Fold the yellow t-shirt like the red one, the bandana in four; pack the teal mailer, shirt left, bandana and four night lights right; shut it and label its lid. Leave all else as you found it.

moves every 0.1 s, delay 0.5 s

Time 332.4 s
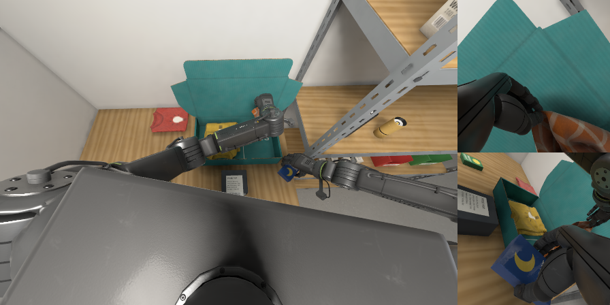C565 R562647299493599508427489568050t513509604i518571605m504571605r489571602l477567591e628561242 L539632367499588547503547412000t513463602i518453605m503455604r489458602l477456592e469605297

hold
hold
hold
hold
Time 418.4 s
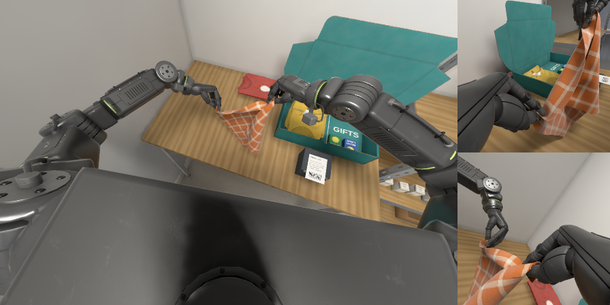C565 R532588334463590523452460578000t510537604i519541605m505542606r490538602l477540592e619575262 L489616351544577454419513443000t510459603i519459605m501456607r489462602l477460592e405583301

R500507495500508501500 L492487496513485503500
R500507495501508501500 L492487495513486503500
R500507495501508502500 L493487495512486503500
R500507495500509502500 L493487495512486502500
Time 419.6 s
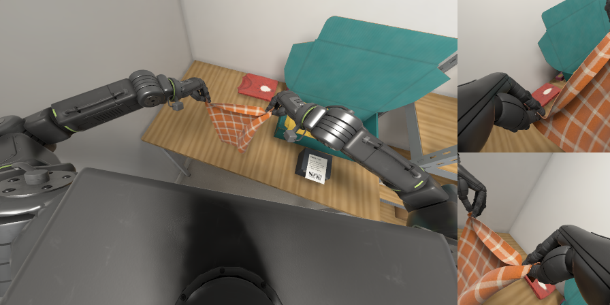C565 R533596331466588534477457588000t510538604i519541605m505542606r490538602l477540592e616586256 L481604350540591511447532422000t510459603i519459605m501456608r489462602l477460592e387571288

R501503497500503500500 L497494499505494501500
R501502497500502500500 L498496499504496501500
L498498499
R501500498
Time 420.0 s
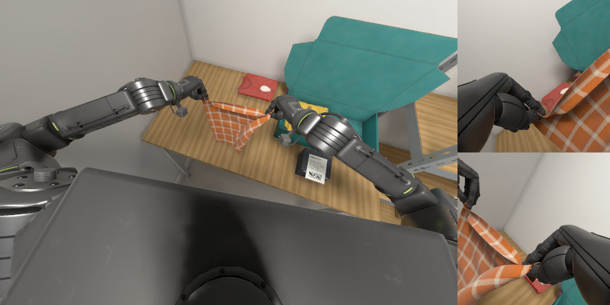C565 R533598330468587537484457589000t510538604i519541605m505542606r490538602l477540592e614589254 L479601349535590526456540419000t510459603i519458605m501456608r489462602l477460592e387573285

hold
hold
hold
hold
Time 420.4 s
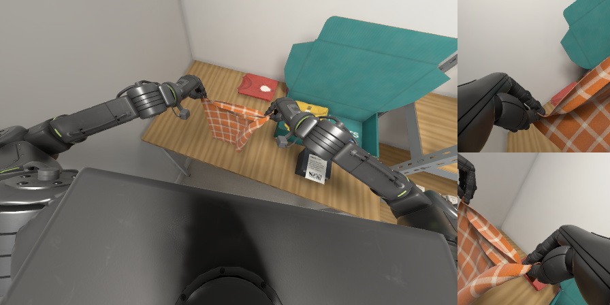C565 R533599329468587538488456589000t510538604i519541605m505543607r490538602l477540592e613591254 L479599349532589533461544419000t510459603i519458605m501456608r489462602l477460592e387575284

hold
hold
hold
hold
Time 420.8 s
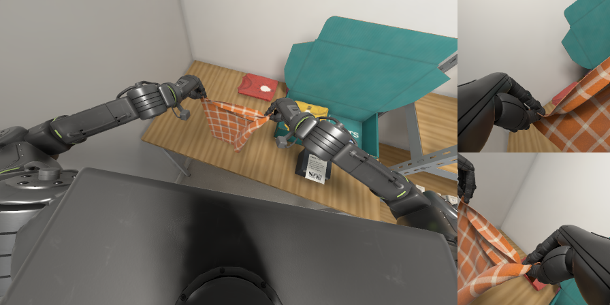C565 R533599329468587538488456589000t510538604i519541605m505543607r490538602l477540592e612592253 L478599349532589533462544419000t510459603i519458605m501456608r489462602l477460592e387575284

hold
hold
hold
hold
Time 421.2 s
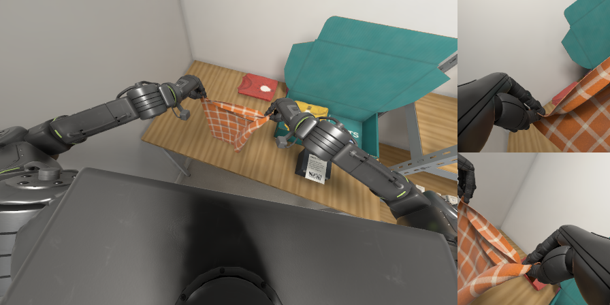C565 R533599329468587538488456589000t510538604i519541605m505543607r490538602l477540592e612592253 L478599349532589533462544419000t510459603i519458605m501456608r489462602l477460592e387575284

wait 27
R501499499500498499500
R501499499500495498500
R501499499500493498500e509486503
R502499499499490497500
R502499500499487496500 L500499499
R502499500499484495500
R501499500499482495500
R501499500498481495500
R501498500498480495500
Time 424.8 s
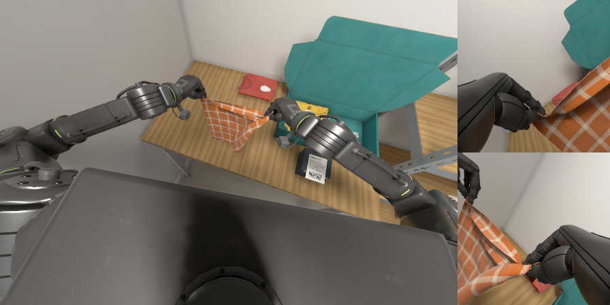C565 R533599329468587537482456588000t510538604i519541605m505543607r490538602l477540592e614590254 L478599349532589533462544419000t510459603i519458605m501456608r489462602l477460592e387575284

R501498500498480495500
R501498500499480495500 L500500499
R501498500499480494500
R501498500499480494500
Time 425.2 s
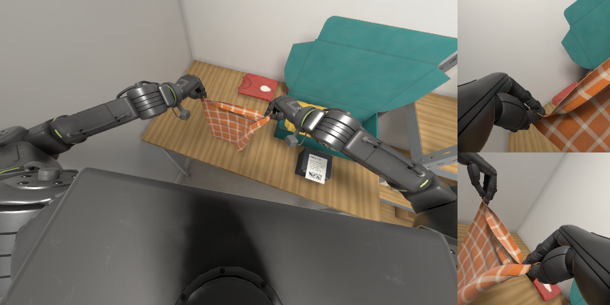C565 R533599329466589530465459584000t510538604i519541605m505543607r490538602l477540592e617583255 L478599349532589533462544419000t510459603i519458605m501456608r489462602l477460592e387575284

R501498500499480494500
R501498500498481495500
R501498500498481495500
R501498500498480495500
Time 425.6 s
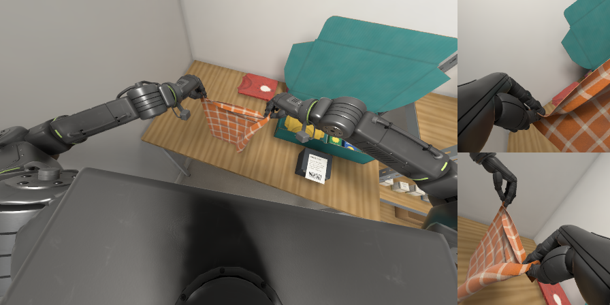C565 R532599329466592520444463574000t510538604i519541605m505543607r490538602l477540592e620576258 L479599349532589533462544419000t510459603i519458605m501456608r489462602l477460592e387575284

R500498500499480495500 L499499499
R500498500499480495500
R500498499499481495500
R500498499499483495500 L499500499
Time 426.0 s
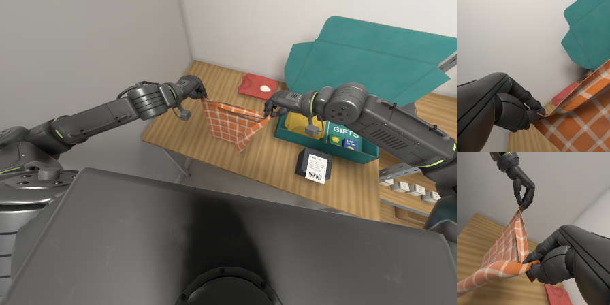C565 R532599330469594511427468561000t510538603i519542605m505543607r490538602l477540592e620571262 L479599349532589533462544419000t510459603i519458605m501456608r489462602l477460592e387575284

R500498499499486496500
R501498499499489497500
R501499499499492498500
R501499499500494498500
